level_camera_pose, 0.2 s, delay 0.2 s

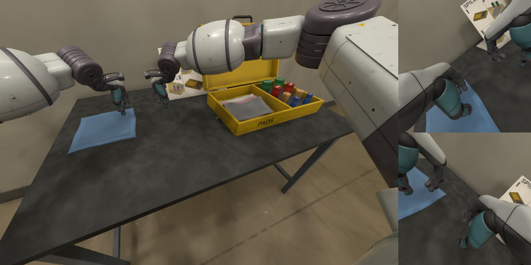R -188 354 628, 0 100 0, -58 -1 82, 38, tips 21 29 153, 30 87 154, 6 87 154. L -355 344 556, 0 100 2, 20 2 -98, 39, tips 21 -28 153, 30 -88 155, 6 -88 155. Base. Head -22 42. Camera 432, 0 67 74, 100 0 0
R453589407500600500442499582038t500500500i500500500m500500500 L411586389500600502520502402039t500500500i500500500m500500500 B500500500 E500500

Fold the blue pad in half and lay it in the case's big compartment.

R453588407500600500442500582038i500499500 B500525500
